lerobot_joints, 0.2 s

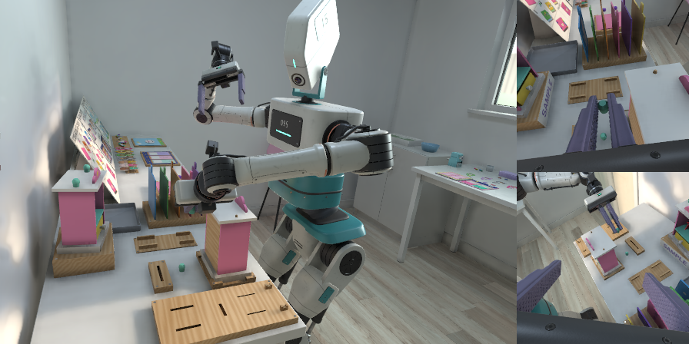R joints 81 43 -24 123 -69 93 40, 346 -81 1178, 23 73 -64, 77 -54 -35, 128. L joints 106 56 -118 79 -23 69 -89, 509 200 951, -3 -80 -59, -100 4 1, 16. Torso joints 296. Base. Camera 738 997 1305, -44 -85 -29, -90 43 9
{"right_j1.pos": 81.0, "right_j2.pos": 43.2, "right_j3.pos": -24.0, "right_j4.pos": 122.7, "right_j5.pos": -69.3, "right_j6.pos": 93.3, "right_j7.pos": 39.5, "right_grip.pos": 100, "left_j1.pos": 106.4, "left_j2.pos": 55.9, "left_j3.pos": -118.2, "left_j4.pos": 79.0, "left_j5.pos": -22.5, "left_j6.pos": 68.9, "left_j7.pos": -89.4, "left_grip.pos": 12, "t1.pos": 295.5, "forward.pos": 0.0, "left.pos": 0.0, "turn_left.pos": 0.0}

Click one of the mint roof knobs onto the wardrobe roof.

{"right_j1.pos": 81.0, "right_j2.pos": 43.2, "right_j3.pos": -24.1, "right_j4.pos": 122.7, "right_j5.pos": -69.4, "right_j6.pos": 93.3, "right_j7.pos": 39.6, "right_grip.pos": 100, "left_j1.pos": 111.6, "left_j2.pos": 58.9, "left_j3.pos": -117.6, "left_j4.pos": 86.3, "left_j5.pos": -24.5, "left_j6.pos": 66.0, "left_j7.pos": -81.8, "left_grip.pos": 0, "t1.pos": 295.5, "forward.pos": -0.2, "left.pos": 0.0, "turn_left.pos": 0.0}
